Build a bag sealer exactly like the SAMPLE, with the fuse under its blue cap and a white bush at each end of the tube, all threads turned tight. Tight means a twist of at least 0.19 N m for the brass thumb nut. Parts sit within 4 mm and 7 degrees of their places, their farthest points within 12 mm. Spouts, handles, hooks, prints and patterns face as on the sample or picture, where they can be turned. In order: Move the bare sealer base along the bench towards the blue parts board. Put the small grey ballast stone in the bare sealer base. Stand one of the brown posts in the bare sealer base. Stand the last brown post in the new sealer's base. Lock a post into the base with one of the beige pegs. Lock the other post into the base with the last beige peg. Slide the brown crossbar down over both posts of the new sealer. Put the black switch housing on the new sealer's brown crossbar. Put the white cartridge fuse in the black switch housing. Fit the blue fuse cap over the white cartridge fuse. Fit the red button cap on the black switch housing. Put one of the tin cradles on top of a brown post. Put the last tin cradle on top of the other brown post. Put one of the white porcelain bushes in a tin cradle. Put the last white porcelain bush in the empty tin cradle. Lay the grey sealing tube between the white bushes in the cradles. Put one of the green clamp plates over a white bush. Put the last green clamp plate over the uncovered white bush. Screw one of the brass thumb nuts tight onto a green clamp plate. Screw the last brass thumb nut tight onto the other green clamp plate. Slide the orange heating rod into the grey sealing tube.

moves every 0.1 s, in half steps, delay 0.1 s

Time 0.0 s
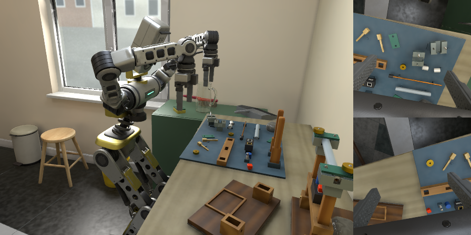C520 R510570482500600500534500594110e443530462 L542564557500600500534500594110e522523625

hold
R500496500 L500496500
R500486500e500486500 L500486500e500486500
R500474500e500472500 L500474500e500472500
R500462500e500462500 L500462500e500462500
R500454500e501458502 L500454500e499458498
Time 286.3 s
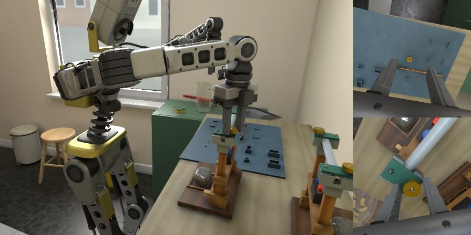C520 R540565407500600500579500561035e470520392 L544550549500600500534500594047e503524602

R500500500499394498500e502502499
R500500500499404498500
R500500500500442500500
R500500500498480501500
hold
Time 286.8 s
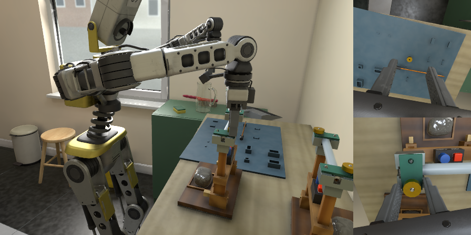C520 R540565407500600500514500599035e470522391 L544550549500600500534500594047e503524602

R500500500500500500500
hold
R500500500500504500464
R500500500500522500500
R500500500500542500500
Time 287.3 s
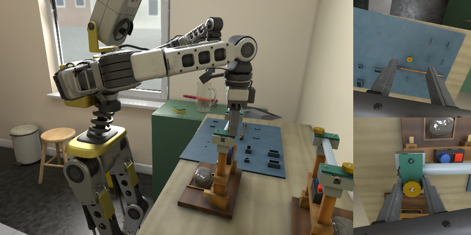C520 R540565407500600500518500598026e470522391 L544550549500600500534500594047e503524602

R500502500500550500500
R500502500500550500500
R500502500500552500500
R500502500502552499500
R501502502502550499500e498492501
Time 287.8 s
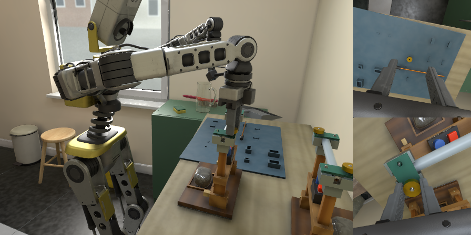C520 R540565407500600500561500579025e470521391 L544550549501600500534500594047e503524602

R501502502501550502500
R501502502500552500500
R500502500502552499500
R500502500502550499500
R501502502502550499500
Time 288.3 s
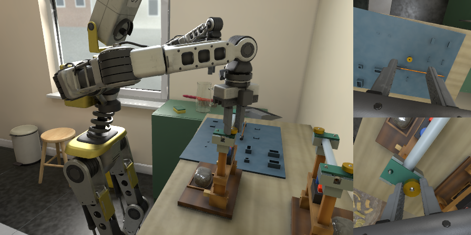C520 R540565406500600499591500541025e470520392 L544550549501600500534500594047e503524602

R501502504502552499500
R501502504502550499500
R500500500500496500500
hold
hold
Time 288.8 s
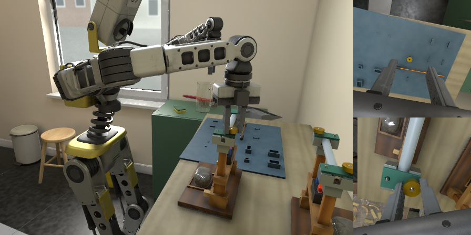C520 R540565407500600499598500520025e470519392 L544550550500600500534500594047e503524602

hold
hold
R500500497500512500500
R499500498500526500500
R500500500500530500500
R501500502500528500500
